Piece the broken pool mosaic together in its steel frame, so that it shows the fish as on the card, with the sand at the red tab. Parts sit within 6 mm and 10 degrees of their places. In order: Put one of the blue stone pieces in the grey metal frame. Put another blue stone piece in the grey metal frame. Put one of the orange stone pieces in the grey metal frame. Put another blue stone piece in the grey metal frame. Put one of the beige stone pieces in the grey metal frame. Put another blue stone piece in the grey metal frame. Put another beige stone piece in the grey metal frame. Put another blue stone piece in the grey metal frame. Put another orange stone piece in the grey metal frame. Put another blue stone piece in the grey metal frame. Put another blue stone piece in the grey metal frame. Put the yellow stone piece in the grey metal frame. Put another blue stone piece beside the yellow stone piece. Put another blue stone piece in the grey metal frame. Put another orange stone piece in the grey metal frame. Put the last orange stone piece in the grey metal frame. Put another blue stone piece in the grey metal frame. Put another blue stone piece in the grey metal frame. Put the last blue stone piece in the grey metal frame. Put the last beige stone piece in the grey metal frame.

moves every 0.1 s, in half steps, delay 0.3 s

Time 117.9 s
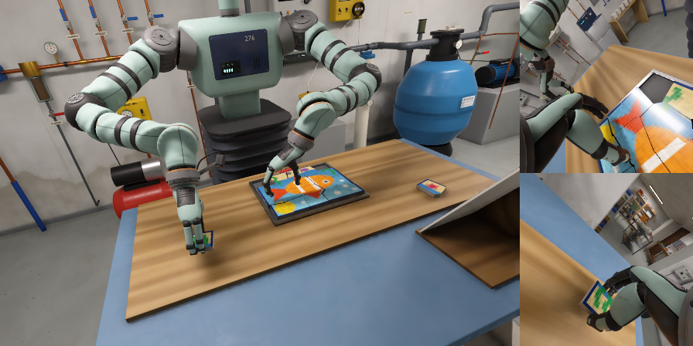C529 R463591356500600500514499401041t513511604i518565605m503564605e392534411 L508591398505600503594494535066t513500604i518421605m503422605e575542459

R594496604501492501500 L616498505497494503500
R594496602501492501500 L615498504499494501500
R592498603500494500500e593536508 L616498502499494501500
R592498603501494499500e598532515 L616498502500494500500
R591496602501492499500e600532524 L615496504501494499500
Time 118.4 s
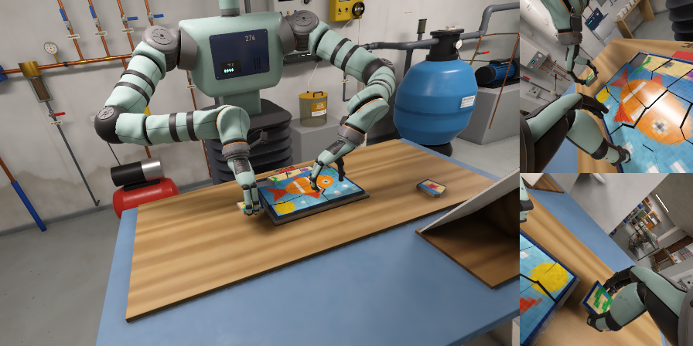C529 R488590384500600500520500402041t513511604i518565605m503564605e408544410 L538591399501600500592499539066t513500604i518421605m503422605e589541472

R589496603500492500500e603528535 L613496505
R588498599500492500500e602524542 L612498504500496500500
R584496595501492499500e595516546 L607496503499494499500
R572496586501494499500e584508546 L596498503500494497500
R561498572499494499500e569500541 L583498501500496497500
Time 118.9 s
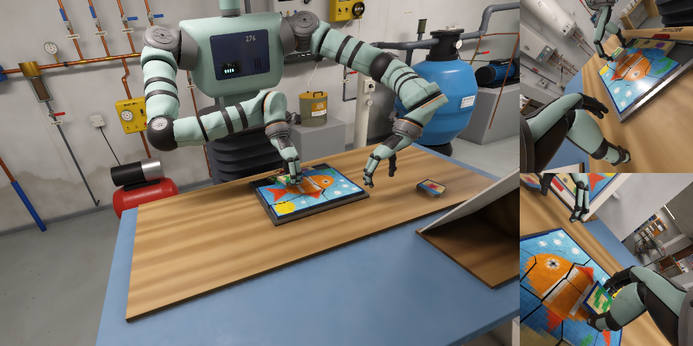C529 R515591412500600500527500404041t513511604i518565605m503564605e436553416 L571591399500600500590500544066t513500604i518421605m503422605e596537479

R548506556e555498532 L566508501500496497500
R535514544501496499500t501506500i499496500e544488518 L550518501
R523514531e530482504 L533518501
R513510518e521482499 L516512499
R503504508e511484494 L503506500501498499500
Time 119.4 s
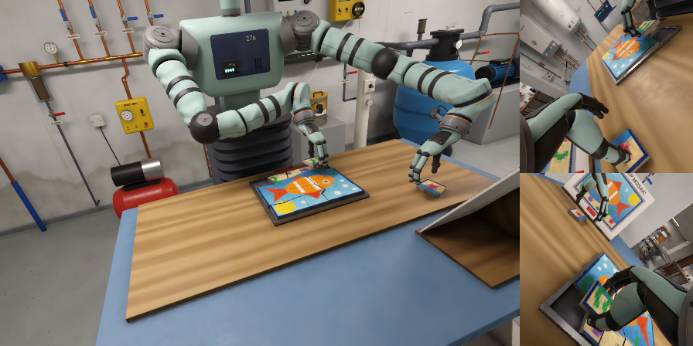C529 R535592433499600500532500405041t513511604i518565605m503564605e458556428 L597592399499600499588501548066t513500604i518421605m503422605e595534475

Re507484490
R496498501 L497496503
hold
L496496501
hold
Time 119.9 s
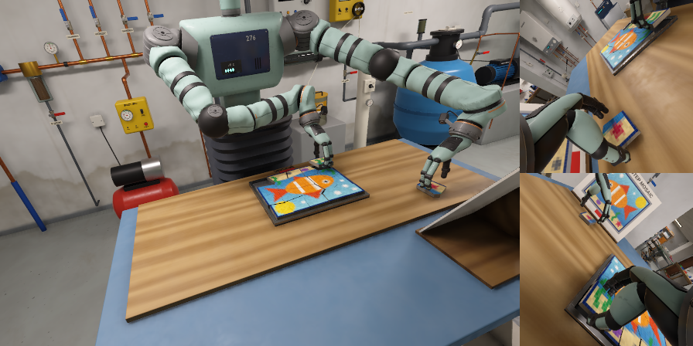C529 R539595438500600500533500406041t513511605i517565605m503564605e463551428 L602596399499600500587500549066t513500604i518421605m503422605e591534470

hold
R499496501
hold
L494494503
L492494503
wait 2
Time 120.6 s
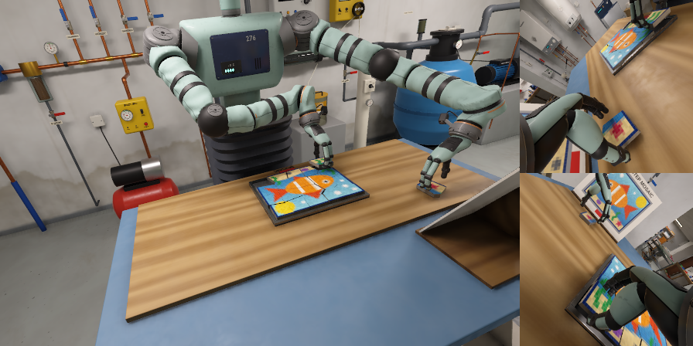C529 R539595438500600501533501406041t513511605i517565605m503564605e463551428 L603596399500600500587500549066t513500604i518421605m503422605e591534470

R497498500e500492492 L494506503t500498500i500502500m500501500
R496500499500498497500e500486486 L493516501t500494500i500506500m500505500
R494504500e500484486 L493516501
R496506501e503486492 L493512501t500494500i500506500m500505500
R497506503494500497500e507488496 L497506503t500495500i500506500m500505500
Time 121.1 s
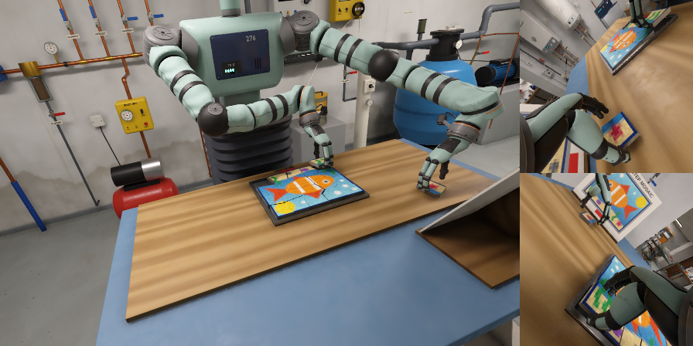C529 R539595438500600500533500406041t513511605i517565605m503564605e463551427 L602597399500600500587500549064t513499604i518422605m503422605e591535470

R497504506489500494500e508490497 L497500503t500495500i500506500m500505500
R496502507487500496500 Lt500499500i500505500m500505500
R494502506487500496500 Lt500501500i500505500m500505500
R496502504492500497500t499506500i501496500 Li500505500m500499500
R497500503496500499500 Lt500495500i500501500m501500500
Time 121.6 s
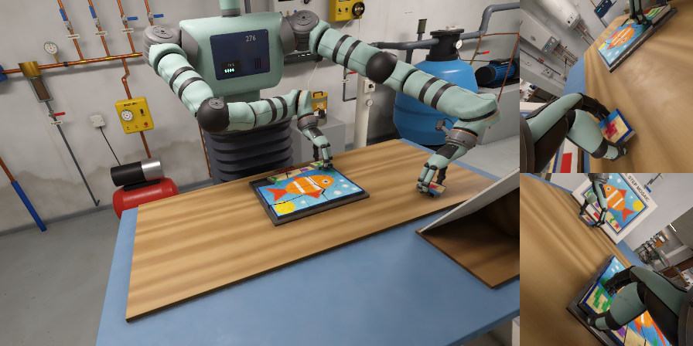C529 R538597438504600494534494406041t513511605i517565605m503564605e464547425 L601601399500600500587500549049t513492604i518432605m503430605e589536468

Lt500492500i500501500
Lm500501500
Lt500493500i500503500m500502500
hold
Rt500504500i500497500m500498500
Rt500501500i500499500m500499500
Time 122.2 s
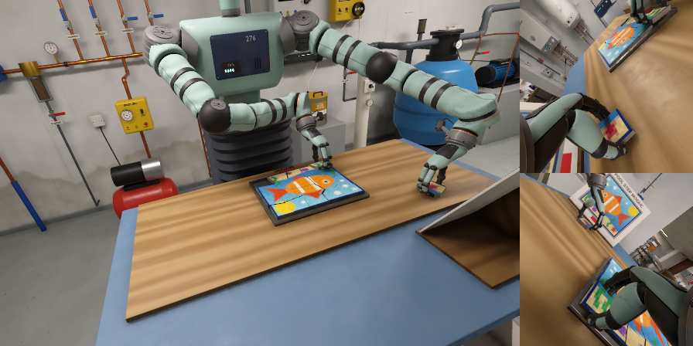C529 R538597438505599489534487407041t513511605i518565606m503564605e465548426 L601601399500600500587500549047t513492605i518433605m504431605e589536468

Rt500499500i500501500m500501500 L494494503
Rt500499500i500501500m500502500 L494490503
Rt500498500i500502500m500503500 L496484504
R496494501t500497500i500503500m500503500 L496472504
R496486501t500495500i500507500m500508500 L494462503
R497474500t500497500 L484458504500496500500
R493466499 L473460507500490500500
R482460493500498500500i500501499e489488480 L456472510499484501500
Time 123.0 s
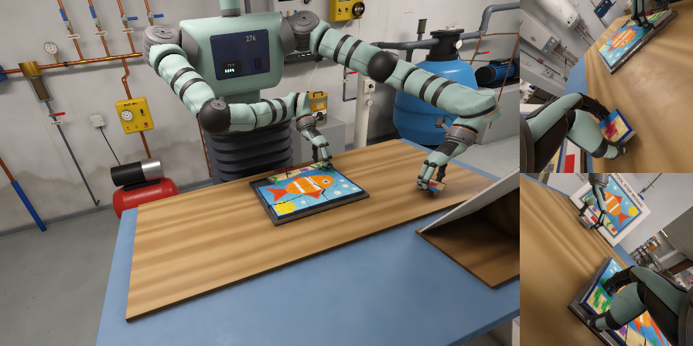C529 R538597438505599489534488407046t513509605i518568606m503566605e465548426 L601598399500600500587500549047t513491605i518433606m504431605e591535471

R469454486501496501500 L442488513499480501500
R452434475503494503500 L428496516500474500500
R436414465504494504500e445476451 L415496517500470500500
R416414454506492506500e428468442 L400496519499464501500
R401426447507490504500 L388496522499460501500
